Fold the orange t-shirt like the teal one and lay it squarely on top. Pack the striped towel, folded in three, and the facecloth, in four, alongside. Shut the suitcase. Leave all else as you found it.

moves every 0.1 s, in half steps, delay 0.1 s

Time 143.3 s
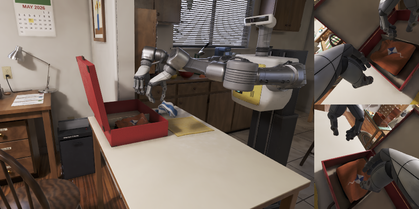C517 R491572542508600504451507413026t515530635i525571635m507572635r489572631e538537638 L510572503508600504599492509026t515470634i525429635m506429636r489428632e578527428

R500502497 L497502497 B451494520
B463496515
B478498509
hold
hold
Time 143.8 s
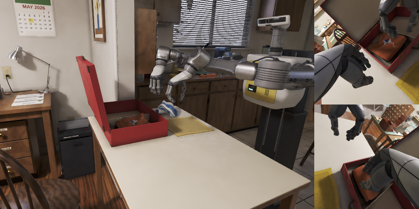C517 R510572541507600505456507410026t515530635i525571635m507572635r489572631e552538639 L531572504507600505599492515026t515470634i525429635m506429636r489428632e606528433

hold
hold
hold
hold
hold
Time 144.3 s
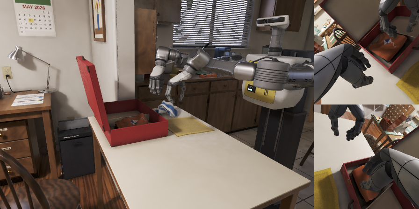C517 R509572540507600505456507410026t515530635i525571635m507572635r489572631e552538639 L530572503507600505599492515026t515470634i525429635m506429636r489428632e606527433

hold
hold
hold
R512500514499504501500t500499500i500501500r500501500 L513498498500506500500i500499500m500499500r500499500
R516504529500508503500t499496500i500505500m500504500r500505500 L521498495500512503500t499504500i500496500m500496500r500496500
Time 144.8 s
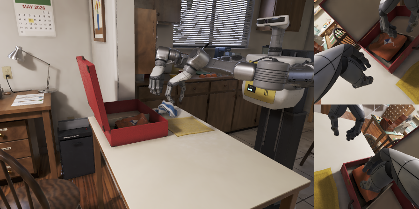C517 R509572541507600505456507411026t515530635i525571635m507572635r489572631e552538639 L530572503508600505599492514026t515470634i525429635m506429636r489428632e606527433

R519508538500510503500t499492500i500508500m500508500r500508500 L527498492500516503500t499507500i500492500m500492500r500492500
R521508539499510501500t498490500i500510500m500510500r500510500 L528496491500518503500t498510500i500490500m500490500r500490500
R522512540499512501500t499491500i500509500m500509500r500508500 L530498492500520500500t498511500i500489500m500489500r500489500
R522514543500512503500i500505500m500505500r500505500 L531498494500522500500t498510500i500490500m500490500r500491500
R525516546500512503500 L534498493500522503500
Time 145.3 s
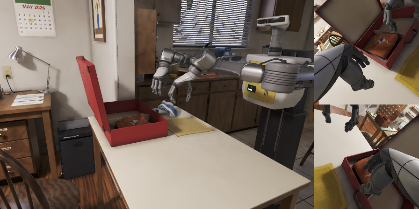C517 R514575551505600503447505415049t513518635i525584635m507584636r489584631e558538650 L537572502507600503600493498050t513482635i525416635m507416636r489415632e611528427

R527518547499514501500 L537498491500522503500
R527520547497516503500 L537498491501524501500
R528524549499516504500 L537500491501526501500
R528526549500516503500 L538498489500526503500
R528528546500516503500 L539498490499526501500
